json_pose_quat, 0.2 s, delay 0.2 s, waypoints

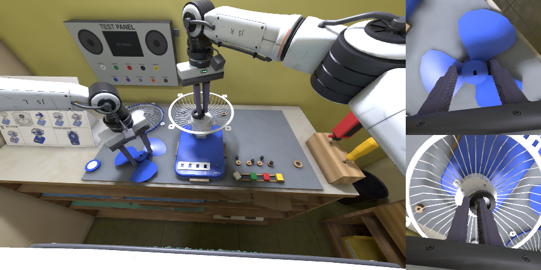R 547 23 171, 2 -2 -100, -40 92 -2, 14. L 420 251 41, 0 0 -100, -79 62 0, 59. Camera 148 2 489, 65 3 -76, 4 -100 0
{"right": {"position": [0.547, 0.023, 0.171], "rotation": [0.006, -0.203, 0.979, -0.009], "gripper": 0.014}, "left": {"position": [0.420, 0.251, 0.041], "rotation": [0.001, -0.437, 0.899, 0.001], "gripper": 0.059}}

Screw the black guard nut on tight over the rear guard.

{"right": {"position": [0.543, 0.026, 0.167], "rotation": [0.002, 0.219, 0.976, -0.001], "gripper": 0.000}, "left": {"position": [0.420, 0.252, 0.041], "rotation": [0.003, -0.433, 0.901, 0.002]}}
